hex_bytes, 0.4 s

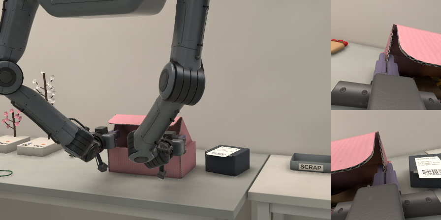R 41 358 1484, 39 0 92, 92 1 -39, 6. L -194 354 1579, 36 -1 93, 93 -1 -36, 6. Base. Camera 486, -1 17 99, 100 3 0

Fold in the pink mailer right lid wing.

7FF80080080180E801D00800800800800800800F5E800800800
